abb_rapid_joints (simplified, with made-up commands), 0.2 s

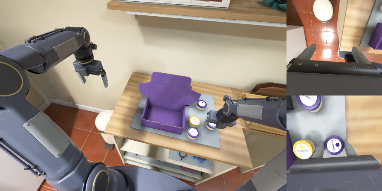R joints -14 26 -23 113 -18 26 6, 467 -258 45, 26 0 -97, 0 -100 0, 56. L joints 8 13 -2 84 -19 80 -7, 443 363 227, 0 0 -100, 0 -100 0, 110. Torso joints 471. Base. Camera 48 19 662, 64 16 -75, 24 -97 0
T_ROB_R: MoveAbsJ [-13.6,26.4,-23.3,113.4,-17.8,25.6,6.5], v10, fine, tool0;
T_ROB_R: g_MoveTo 56.0;
T_ROB_L: MoveAbsJ [8.0,13.3,-2.4,84.0,-19.5,79.6,-7.3], v10, fine, tool0;
T_ROB_L: g_MoveTo 110.0;
Set_torso [471.2];
Set_base [0.0,0.0,0.0];

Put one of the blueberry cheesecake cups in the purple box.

T_ROB_R: MoveAbsJ [-13.7,26.0,-23.4,113.4,-17.8,26.1,6.5], v10, fine, tool0;
T_ROB_R: g_MoveTo 53.0;
T_ROB_L: MoveAbsJ [7.9,13.3,-2.2,84.2,-19.3,79.3,-7.7], v10, fine, tool0;
Set_base [-0.1,-0.1,0.0];
